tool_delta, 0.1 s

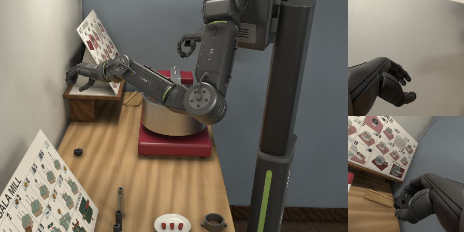R 68 524 1876, -32 94 9, -80 -33 50, 25, tips 13 19 104, 20 58 105, 5 56 105, -8 35 47, -18 35 43. L -285 491 1325, -53 82 22, 75 58 -32, 22, tips 12 -22 104, 18 -57 106, 3 -57 106, -11 -58 102, -23 -59 92. Base. Camera 795, 2 40 91, 100 -5 0

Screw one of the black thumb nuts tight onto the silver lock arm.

R532494499512502478486t500512497i499495499m500492497r500499501l500500500 L500500500500500500500i500500500m500500500l499500500 B500500500
